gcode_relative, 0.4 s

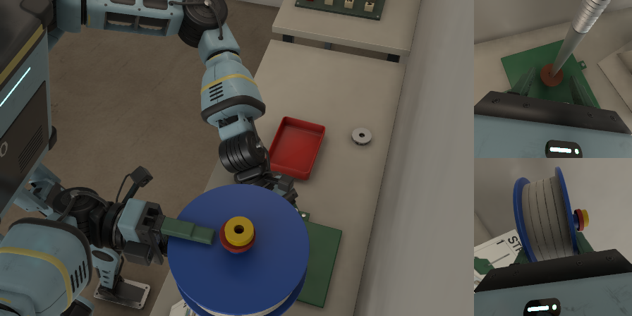R 537 -104 346, 100 6 0, 0 -1 100, 62. L 612 82 62, 58 -40 -71, -56 -83 1, 66. Base. Camera 717 -392 1020, -23 54 -81, 95 32 -5

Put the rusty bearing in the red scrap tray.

T1 G91 G1 X0.0 Y0.0 Z0.0 A0.0 B0.0 C0.0 S21.8
T2 G91 G1 X8.0 Y-4.9 Z-11.2
